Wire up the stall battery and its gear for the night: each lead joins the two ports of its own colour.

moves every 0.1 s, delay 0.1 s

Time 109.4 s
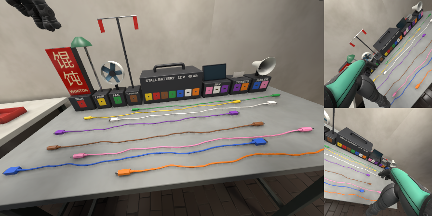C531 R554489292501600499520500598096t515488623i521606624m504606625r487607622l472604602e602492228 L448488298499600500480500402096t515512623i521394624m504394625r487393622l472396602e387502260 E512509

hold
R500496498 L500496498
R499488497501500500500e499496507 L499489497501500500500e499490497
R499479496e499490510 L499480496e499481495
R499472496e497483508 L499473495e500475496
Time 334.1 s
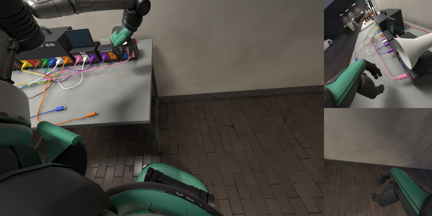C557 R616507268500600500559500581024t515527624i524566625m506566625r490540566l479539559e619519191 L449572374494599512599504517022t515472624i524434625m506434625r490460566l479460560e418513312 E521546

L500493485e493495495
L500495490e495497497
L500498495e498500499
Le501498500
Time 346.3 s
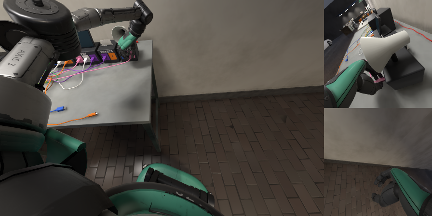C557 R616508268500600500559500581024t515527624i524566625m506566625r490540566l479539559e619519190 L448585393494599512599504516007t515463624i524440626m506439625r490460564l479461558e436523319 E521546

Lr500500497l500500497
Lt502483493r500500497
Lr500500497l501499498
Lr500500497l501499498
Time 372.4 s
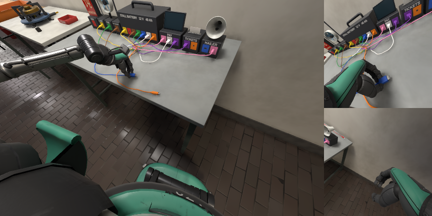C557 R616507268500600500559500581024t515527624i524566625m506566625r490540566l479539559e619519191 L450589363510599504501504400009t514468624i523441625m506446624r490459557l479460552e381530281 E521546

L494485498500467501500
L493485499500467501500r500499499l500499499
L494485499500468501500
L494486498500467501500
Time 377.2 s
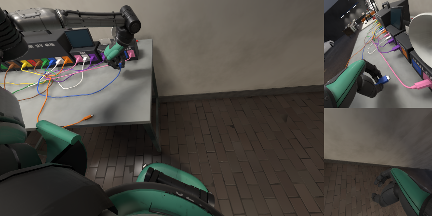C557 R616507268500600500559500581024t515527624i524566625m506566625r490540566l479539559e619519191 L439584370492599510598506517009t514468624i523441625m506446624r490457556l478458551e412516310 E521546

L500499500
hold
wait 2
L499499510
L499499520500501501500
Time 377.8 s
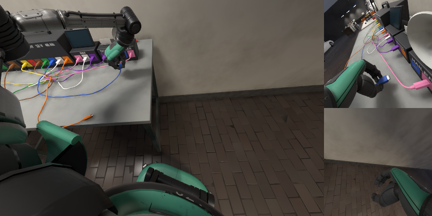C557 R616507268500600500559500581024t515527624i524566625m506566625r490540566l479539559e619519191 L439584370492599510598506517009t514468624i523441625m506446624r490457556l478458551e412516310 E521546

L499499524e517500508
L499499524e517499507
L499499524501501500500e517501507
L499500524e517504507
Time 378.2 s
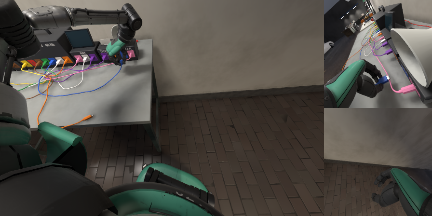C557 R616507268500600500559500581024t515527624i524566625m506566625r490540566l479539559e619519191 L438583380491599510598507516009t514468624i523441625m506446624r490457556l478458551e420517313 E521546

L499498521e516503506
L499500517
L500499513
L500499510
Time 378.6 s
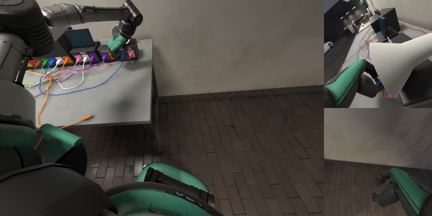C557 R616507268500600500559500581024t515527624i524566625m506566625r490540566l479539559e619519191 L438584388491599510599507515009t513468624i523441625m506446625r490457556l478458551e426518316 E521546

L500498507
L501499505
L501499504
L501500505
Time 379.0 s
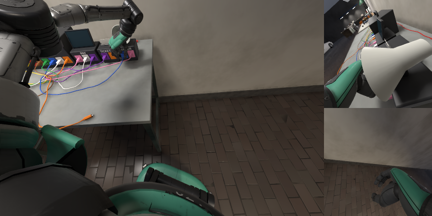C557 R616507268500600500559500581024t515527624i524566625m506566625r490540566l479539559e619519191 L438583391491599510599507515009t512468624i523441625m505446625r490457556l478458551e428519317 E521546

hold
hold
hold
L501499499
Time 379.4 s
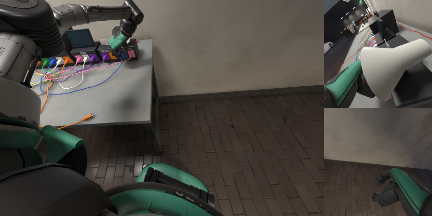C557 R616507268500600500559500581024t515527624i524566625m506566625r490540566l479539559e619519191 L438583391491599510599507515009t512467624i523441625m505445625r490457556l478458551e428519317 E521546

L501499492
L501500484
L500501477
L500500469
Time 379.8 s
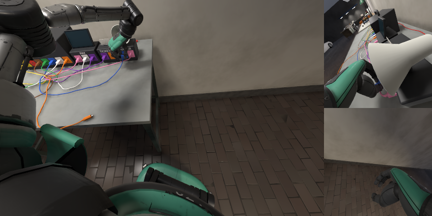C557 R616507268500600500559500581024t515527624i524566625m506566625r490540566l479539559e619519190 L438583385491599511599507515009t514468624i523441625m506446624r490457556l478458551e422518314 E521546

L500500464e475493489
L500500465e479493490
L500500473
L500500484
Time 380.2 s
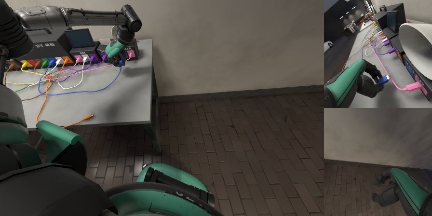C557 R616507268500600500559500581024t515527624i524566625m506566625r490540566l479539559e619519191 L438583372491599512599507515009t514468624i523441625m506447624r490457556l478458551e413515310 E521546

hold
hold
hold
hold
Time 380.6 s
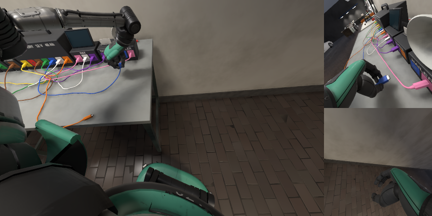C557 R616507268500600500559500581024t515527624i524566625m506566625r490540566l479539559e619519191 L438583370491599511599507515009t514468624i523441625m506447624r490457556l478458551e412515309 E521546

L500500510
L500501519499501500500
L499501524
L499500524500501500500
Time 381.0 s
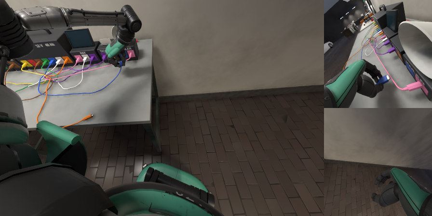C557 R616507268500600500559500581024t515527624i524566625m506566625r490540566l479539559e619519191 L438584377491599510599507514009t514468624i523441625m506447624r490457556l478458551e416516312 E521546

L499500524500501500500
L500500523
L500500521
L500500517501501500500
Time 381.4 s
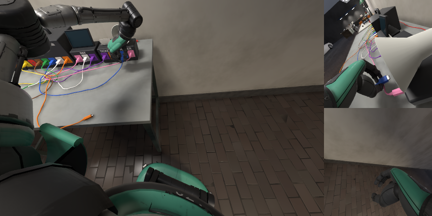C557 R616507268500600500559500581024t515527624i524566625m506566625r490540566l479539559e619519191 L438584386492599509599507514009t514468624i523441625m506446624r490457556l478458551e423518315 E521546

L500499513
L500499510
L500498507
L500498505
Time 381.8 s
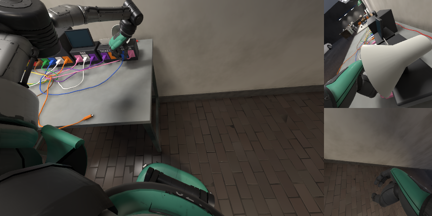C557 R616507268500600500559500581024t515527624i524566625m506566625r490540566l479539559e619519191 L438584390492599510599507513009t512468624i523442625m506446625r490457556l478458551e427519316 E521546

L500499504
L501500505
hold
hold
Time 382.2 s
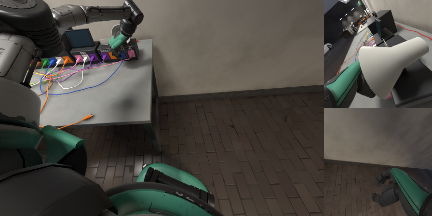C557 R616507268500600500559500581024t515527624i524566625m506566625r490540566l479539559e619519191 L438583391492599509599507513009t511467624i523442625m505445625r490457556l478458551e428520317 E521546

hold
hold
L501500506
L501500509
L502500512
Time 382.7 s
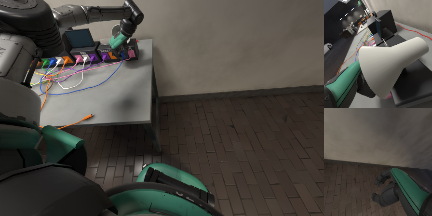C557 R616507268500600500559500581024t515527624i524566625m506566625r490540566l479539559e619519191 L438583392491599509599507513009t510467624i523441625m505445625r490457556l478458551e429520317 E521546

L503500514
L505500515
L506500515
L507499513
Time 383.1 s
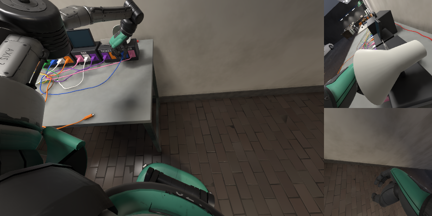C557 R616507268500600500559500581024t515527624i524566625m506566625r490540566l479539559e620519192 L438584394491599508599508514007t506462622i523440626m505438627r490457556l478458551e432522319 E521546

hold
Lm500522491
L509500509
L508500508
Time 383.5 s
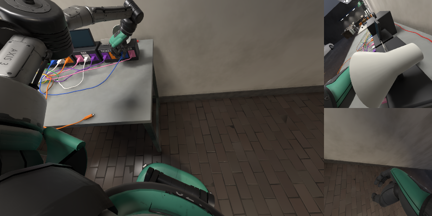C557 R616507268500600500559500581024t515527624i524566625m506566625r490540566l479539559e620519192 L438583395491599509599508514007t505460621i523440626m503436628r490457556l478458551e433522319 E521546

L503501503e497495499
L498502498e489492497
L498502493t511487496i498513496m504521491
L499503489500500499500t510491498i500506498m504518492r500500501l501500501
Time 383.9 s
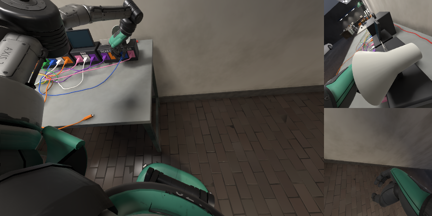C557 R616507268500600500559500581024t515527624i524566625m506566625r490540566l479539559e619519191 L437583393491599510599507513003t507460621i523444624m502439628r490457556l478458551e428519317 E521546

L500500484
L500500481t504499500i501500500m501506497r500500502l501501502
L500500486t502502501i500499501m501503499r500501502l500501502
Lt502500501i500500501m500504499l500501502
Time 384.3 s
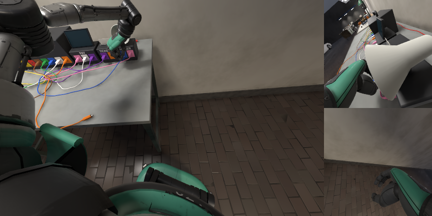C557 R616507268500600500559500581024t515527624i524566625m506566625r490540566l479539559e619519191 L437583386492599510599507513000t514456621i523448623m506448624r490457557l479459552e422517314 E521546

Lt501504503i500499502m501501501r500502508l500502507
Lt500502502i501501501
Lt500500502i500503501
Lt500497501i500503500
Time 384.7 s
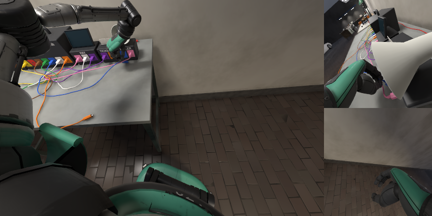C557 R616507268500600500559500581024t515527624i524566625m506566625r490540566l479539559e619518191 L437583386492599510599507513000t515460624i524447625m507449626r490460565l478461559e422517314 E521546

Lt500498501
Lt500503500i500496500m500495500
Lt500511500i501488501m500488500
Lt500515499i500484500m500485499
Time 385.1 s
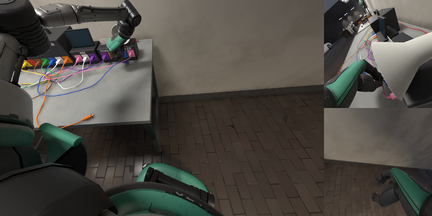C557 R616507268500600500559500581024t515527624i524566625m506566625r490540566l479539559e619519191 L437583386492599510599507513000t515460625i524447626m507446626r490460566l478461559e422517314 E521546

hold
hold
Lt500504500
hold
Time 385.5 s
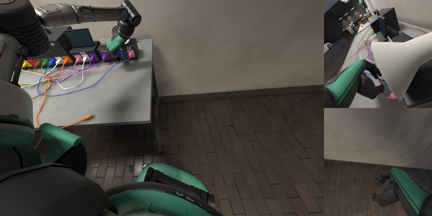C557 R616507268500600500559500581024t515527624i524566625m506566625r490540566l479539559e619519191 L437583386492599510599507513025t515473624i524432626m507433625r490460566l478461559e422517314 E521546

hold
Lt500502500
L500498498
L500492493t500502501
L500484485
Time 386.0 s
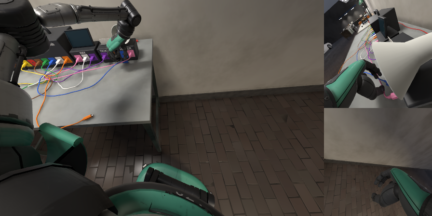C557 R616507268500600500559500581024t515527624i524566625m506566625r490540566l479539559e619519191 L437582385492599510599507513027t515475624i524432626m507433625r490460566l478461559e421517314 E521546

L500476475t500500501
L501474468t500499500
L501476467
L500480471
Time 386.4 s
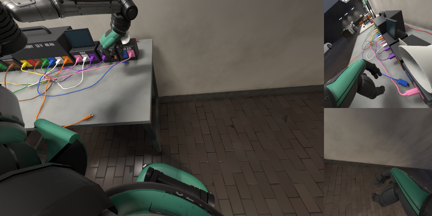C557 R616507268500600500559500581024t515527624i524566625m506566625r490540566l479539559e619519191 L437572373492599511599507513027t515475625i524432626m507433625r490460566l478461559e411513309 E521546

L500486479
L500491487e493495494
L500496494
hold
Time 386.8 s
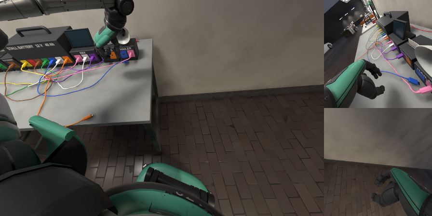C557 R616507268500600500559500581024t515527624i524566625m506566625r490540566l479539559e619519191 L437568367492599511599507513027t515475625i524432626m507433625r490460566l478461559e407511306 E521546

hold
hold
hold
L493506502501512499500t500495500i500505500m499504501
L485512505502525499500t500494500m499505501
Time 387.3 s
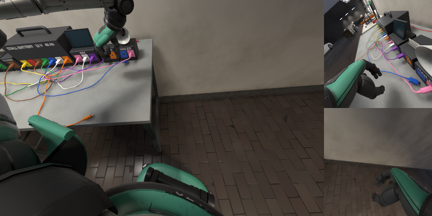C557 R616507268500600500559500581024t515527624i524566625m506566625r490540566l479539559e619518191 L436569367493599511600506507026t515474625i524433626m507433625r490460566l478461559e405511305 E521546

L479515506502532498500t500497500i500502500m500501500
L479515506502533498500t500491498i499505499m500504498r500500499l500500499
L479515506503533498500t500499500i500501500m500501500r500500501l501500500
L480515506503532498500m500501500
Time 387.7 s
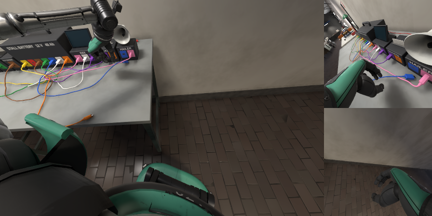C557 R616507268500600500559500581024t515527624i524566625m506566625r490540566l479539559e619519191 L428575370502599515592504462013t515466624i523438625m506438625r490460565l479461559e390519293 E521546

L480514506503531498500r500500501l500500501
L482512506503527499500
L489507504502517499500
hold
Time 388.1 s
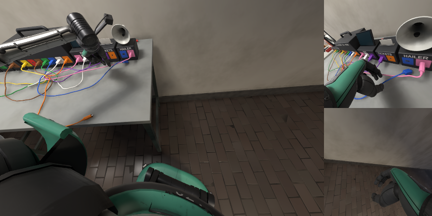C557 R616507268500600500559500581024t515527624i524566625m506566625r490540566l479539559e620519191 L422580373509598515573504431016t515469625i524438626m506437625r490460566l478461560e381529281 E521546

hold
L500500500
hold
hold
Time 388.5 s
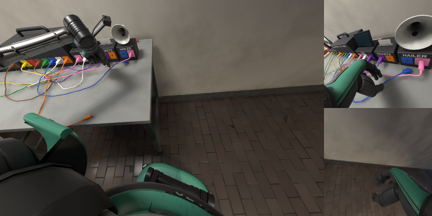C557 R616507268500600500559500581024t515527624i524566625m506566625r490540566l479539559e619519191 L422580373510598516572504431016t515469625i524438626m506437625r490460566l478461560e381529281 E521546

hold
hold
L501507501
L502513502
L502517502
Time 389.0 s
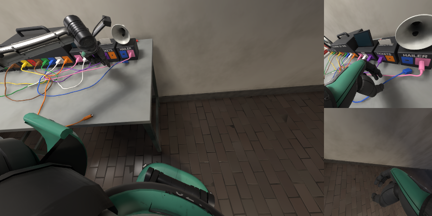C557 R616507268500600500559500581024t515527624i524566625m506566625r490540566l479539559e619519191 L422582373510598516572504431016t515469625i524438626m506437625r490460566l478461560e381529281 E521546

L502516502
L502513502
L501509501
L500505500
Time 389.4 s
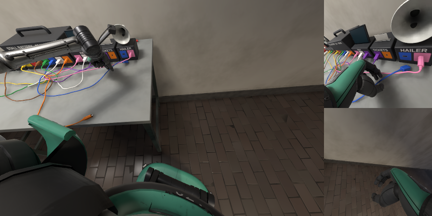C557 R616507268500600500559500581024t515527624i524566625m506566625r490540566l479539559e619518191 L423588374510598516572504431016t515469625i524438626m506437625r490460566l478461560e382529283 E521546

hold
hold
hold
Lt500494500i500506500m500505500
hold
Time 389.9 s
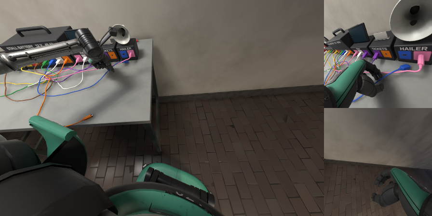C557 R616507268500600500559500581024t515527624i524566625m506566625r490540566l479539559e619519191 L423589374510598516572504431015t515468625i524438626m506438625r490460566l478461560e382529283 E521546

Lt500493500i500507500m500505500
Lt500494500i500507500m500505500
Lt500494500i500506500m500505500
Lt500493500i500507499m500505500
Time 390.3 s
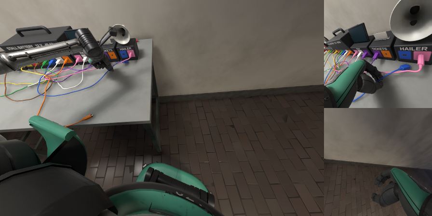C557 R616507268500600500559500581024t515527624i524566625m506566625r490540566l479539559e619519191 L423589374510598516572504431000t515460625i524447626m506445625r490460566l478461560e382529283 E521546

Lt500494499i500507498m500505500
Lt500493499m500506500
Lt500497498m500507499
Lt500494498i498503499m500503498
